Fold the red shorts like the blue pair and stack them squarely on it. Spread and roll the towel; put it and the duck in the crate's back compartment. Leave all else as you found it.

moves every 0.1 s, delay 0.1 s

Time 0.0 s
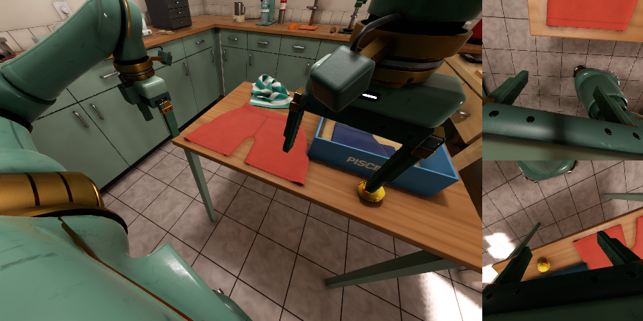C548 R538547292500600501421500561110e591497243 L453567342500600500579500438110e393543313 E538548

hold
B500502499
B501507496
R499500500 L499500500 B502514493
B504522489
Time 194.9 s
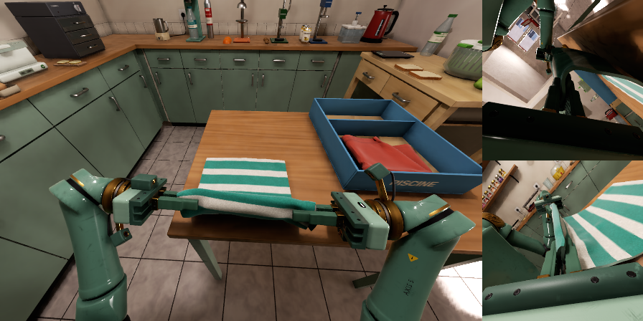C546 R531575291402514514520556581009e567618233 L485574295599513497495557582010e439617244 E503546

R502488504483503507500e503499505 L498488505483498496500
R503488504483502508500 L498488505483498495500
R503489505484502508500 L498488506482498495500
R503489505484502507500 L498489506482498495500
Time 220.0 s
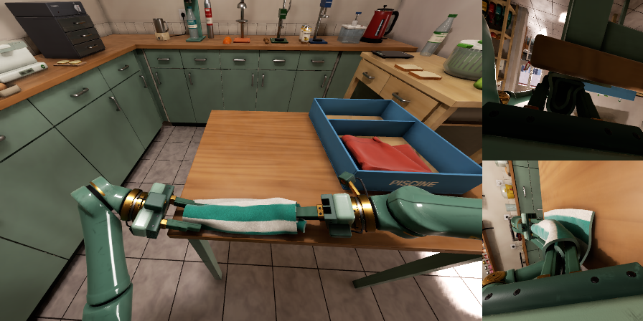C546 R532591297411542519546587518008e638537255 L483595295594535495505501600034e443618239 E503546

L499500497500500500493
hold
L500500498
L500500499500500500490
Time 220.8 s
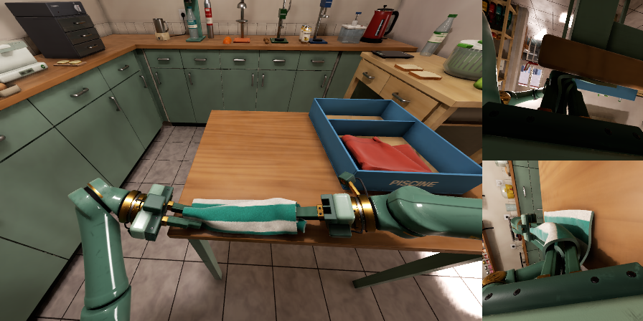C546 R532592297411542519546587518008e638537255 L483594294593535495505501600017e443618238 E503546

L500500499500500500491
L499500499500500500491
L499500499500501500492
L500500499500501500492
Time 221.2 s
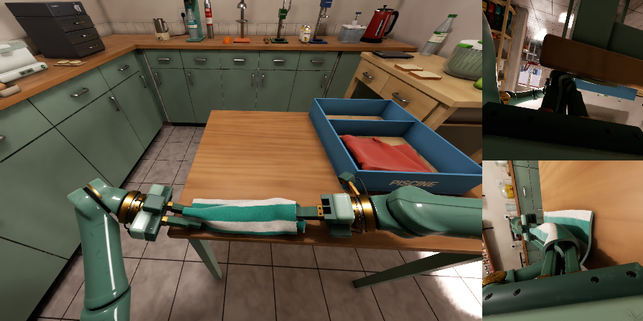C546 R532592297411542519546587518008e638537255 L483594294594535495505501600016e443618238 E503546

L500500499500500500492
hold
hold
R500500500500500500500
R500501500501500500510
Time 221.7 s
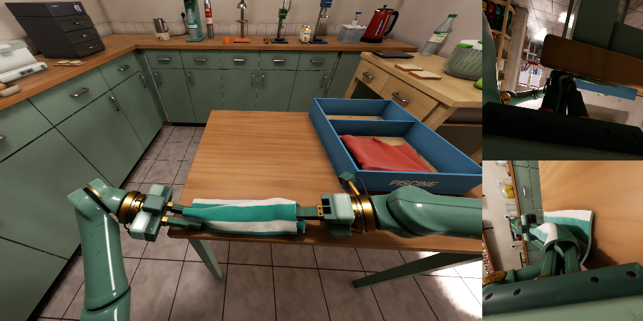C546 R532592297411542519546587518008e638537255 L483594294594535496505501600016e443618238 E503546

R500501501502500500508
hold
R503499500502498500500
R506498498504497500500
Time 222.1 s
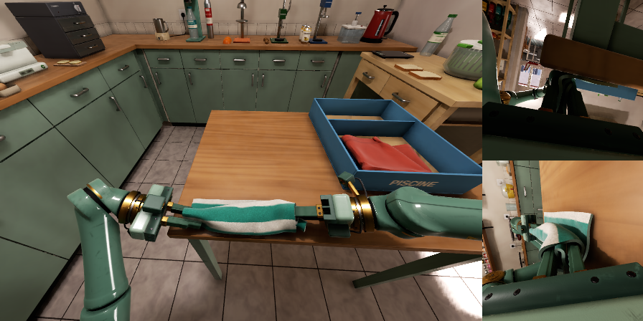C546 R532592297411542519545587520017e638538255 L483594294594535495505501600016e443618238 E503546

R510496498505498500500
R512494498505498500500
R515493497504497500500
R517493497504497500500
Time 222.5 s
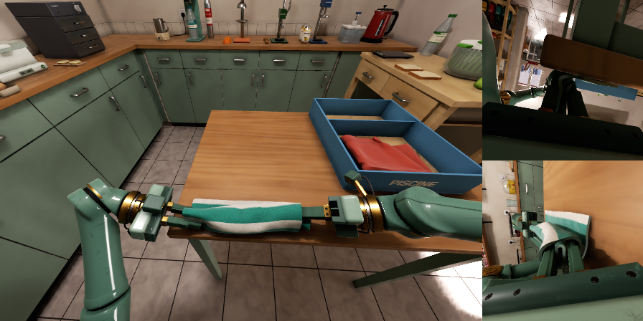C546 R536590296411541519545585528017e641539248 L483594294594535495505501600016e443618238 E503546

R516493498505498501500
R514494498505497501500
R513494498507496501500
R512493498510496502503
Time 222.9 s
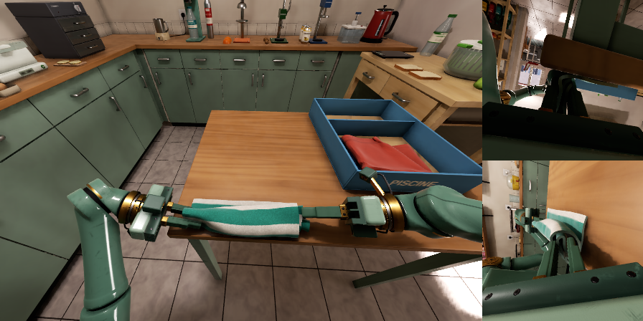C546 R543588296409539518542583536016e643541239 L483594294594535495505501600016e443618238 E503546

R509494498510496503500
R507495498508496503500
R505496499507497502500
R505497499506498502500
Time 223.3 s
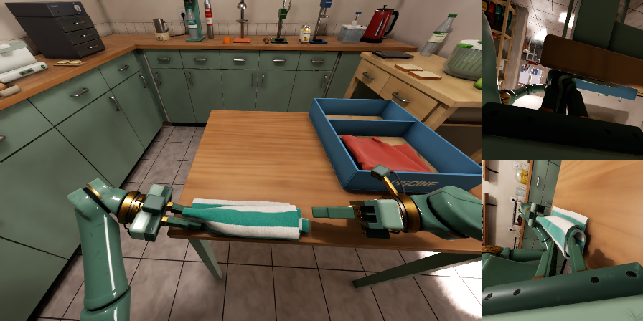C546 R547585295407533517537579549019e644543234 L483594294594535495505501600015e443618238 E503546

R504497499506498502500e500512490
R504497499505498502500e500511490
R504497499505498502500e500511491 Le502500501
R505496499505498502500e500509492
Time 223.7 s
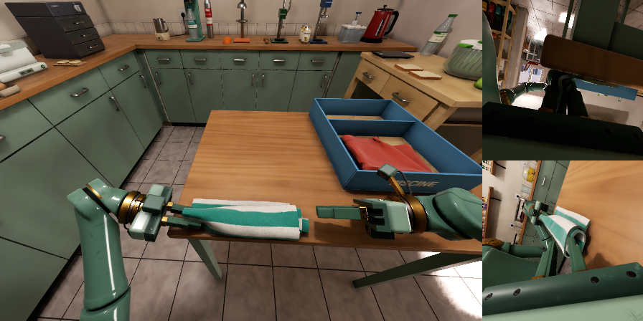C546 R549584294406529517534576556019e644547231 L483594294594535495505501600016e443618238 E503546

R504497499504499501500e500506493
hold
R500499500501500500500
hold
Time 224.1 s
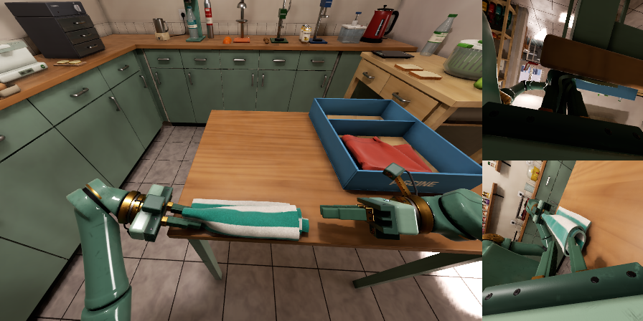C546 R550583294405528517532573560019e644549229 L483594294594535495505501600015e443618238 E503546

hold
R497496500505498502505
R495492500509497503510
R495490500511497504500
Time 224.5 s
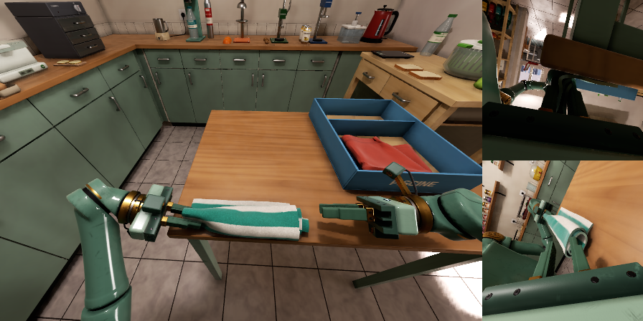C546 R549582294404524517529570565029e644551229 L483594294594535495505501600015e443618238 E503546

R495489500512497504505
R496489500512497504500
R496489500512497503507
R496489499513498502500e496516496
